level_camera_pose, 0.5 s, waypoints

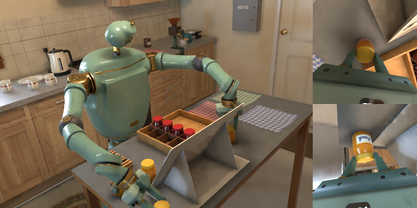R -46 637 639, 69 70 -16, 23 0 97, 51. L 286 638 1102, 0 100 0, -100 0 2, 51. Base. Camera 716, -4 40 91, 100 9 0
R488659410569570484523500597051 L571659525500600500400500502051 B500500500

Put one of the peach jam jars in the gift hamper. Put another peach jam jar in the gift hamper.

R488657410570570483523500597041 L571659525500600499400500502040
